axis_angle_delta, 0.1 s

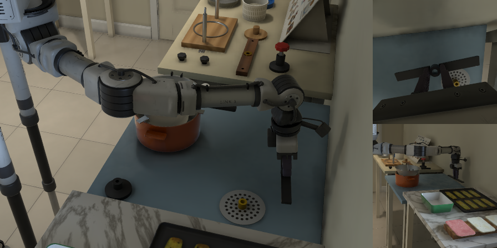R 858 -301 103, 13 -4 -99, -24 -97 0, 26. Base. Camera 529 -1112 905, 7 78 -62, 100 -9 0

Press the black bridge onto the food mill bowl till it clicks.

position: -3.1 3.2 3.8; rotation: 0.53 -0.02 -0.84 1.1; gripper: 0.0
base: 0.0 0.0 0.0
